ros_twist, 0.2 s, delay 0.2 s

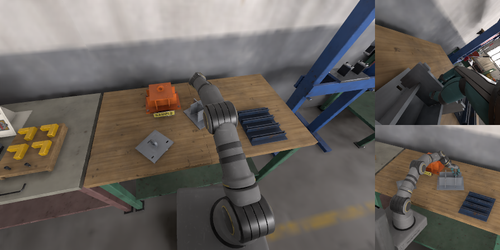R 662 -23 96, 2 -9 -100, 50 -86 9, 1, tips 13 31 104, 19 45 105, 5 45 105. Base. Camera 16 155 696, 61 -3 -79, -5 -100 0

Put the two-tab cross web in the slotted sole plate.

twist: {linear: {x: -0.001, y: 0.002, z: -0.042}, angular: {x: 0.00, y: 0.00, z: 0.00}}
gripper: {position: 0.000}
thumb: {thumb_x: 0.000, thumb_y: 0.000, thumb_z: 0.000}
index: {index_x: 0.000, index_y: 0.000, index_z: 0.000}
middle: {middle_x: 0.000, middle_y: 0.000, middle_z: 0.000}
cmd_vel: {linear: {x: 0.000, y: 0.000}, angular: {z: 0.00}}
